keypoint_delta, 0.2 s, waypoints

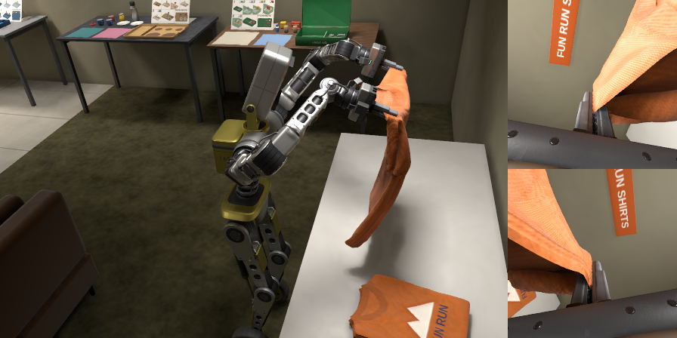R 364 672 1203, 90 33 -30, 31 -94 -10, 3. L 469 671 1528, 90 32 -29, -31 95 10, 3. Base. Camera 2133, -5 57 82, 100 9 0

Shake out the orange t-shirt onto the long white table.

R466480511502494499499502500 L466481511501492498498500499 B500500500
